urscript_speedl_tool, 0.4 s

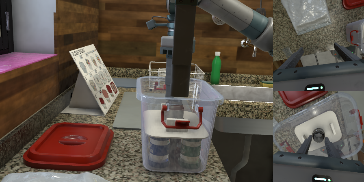R 120 200 841, 0 100 0, 54 0 84, 53. L 71 84 459, 0 100 0, 13 0 99, 128. Base. Camera 392, 1 23 97, 100 -4 0

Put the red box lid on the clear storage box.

speedl(in_tool([0.064, 0.096, -0.146, 0.12, -0.04, -0.31]), a=5) # right
rq_move(149) # right
speedl(in_tool([-0.002, 0.220, 0.016, 0.01, 0.00, -0.15]), a=5) # left
rq_move(0) # left
set_base([0.000, 0.000, 0.000])
